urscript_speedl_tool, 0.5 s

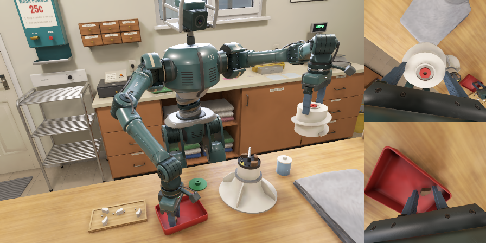R -72 646 593, -1 100 1, -29 1 -96, 36. L 433 338 771, 1 100 0, -76 1 -65, 93. Base. Camera 1508, -3 43 90, 100 7 0

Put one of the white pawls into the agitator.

speedl(in_tool([-0.079, 0.002, -0.137, 0.00, 0.00, 0.03]), a=5) # right
rq_move(172) # right
speedl(in_tool([0.000, 0.000, 0.000, 0.00, 0.00, 0.00]), a=5) # left
rq_move(59) # left
set_base([0.000, 0.000, 0.000])
